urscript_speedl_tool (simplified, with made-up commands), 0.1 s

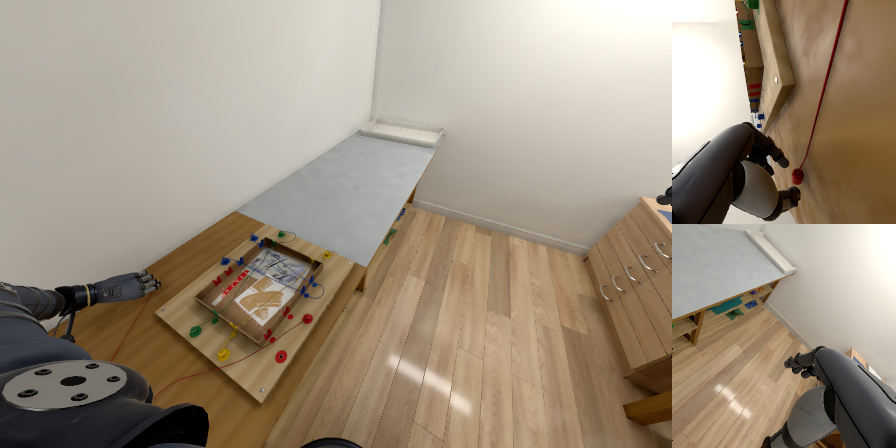R 430 164 195, 0 100 0, 34 0 94, 96, tips 15 -12 123, 21 106 124, 4 106 125, -13 107 122, -28 104 102. L -603 618 432, -7 62 78, -100 0 -10, 14, tips 15 -26 125, 15 -67 126, 7 -43 74, -10 -41 66, -22 -40 59. Base. Head 20 40. Camera 1443, 0 64 77, 100 0 0

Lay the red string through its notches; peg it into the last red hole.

right: speedl(in_tool([0.000, 0.000, 0.000, 0.00, 0.00, 0.00]), a=5)
right: rq_move(0)
right: set_thumb([0.000, 0.000, 0.000])
right: set_index([0.000, 0.000, 0.000])
right: set_middle([0.000, 0.000, 0.000])
right: set_ring([0.000, 0.000, 0.000])
right: set_little([0.000, 0.000, 0.000])
left: speedl(in_tool([0.019, 0.002, 0.017, 0.00, 0.00, 0.00]), a=5)
left: rq_move(240)
left: set_thumb([0.000, -0.010, 0.000])
left: set_index([0.000, 0.010, 0.000])
left: set_middle([0.000, 0.000, 0.000])
left: set_ring([0.000, 0.000, 0.000])
left: set_little([0.000, 0.000, 0.000])
set_base([0.000, 0.000, 0.00])
set_head([0.00, 0.00])
